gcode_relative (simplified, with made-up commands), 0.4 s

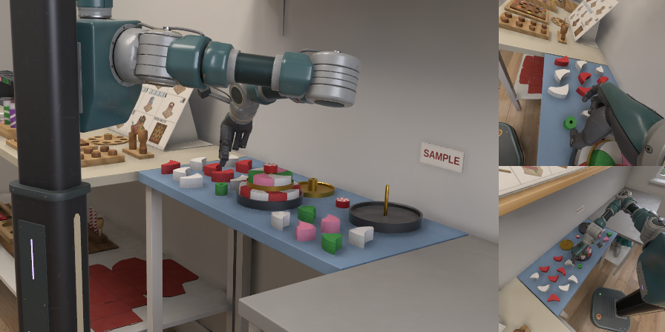R 382 -118 892, -11 17 -98, 84 55 0, 42, tips 15 8 119, 15 87 122, 6 43 74, -10 40 66, -21 39 60. Base. Camera -1097 -1002 1307, 85 46 -24, 48 -87 3

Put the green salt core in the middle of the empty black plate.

G91 G1 X-0.7 Y-0.8 Z-22.4 A0.0 B-0.2 C0.0 S29.0
M100 (thumb) 0.4 5.8 -6.2
M100 (index) 0.2 -7.0 -10.4
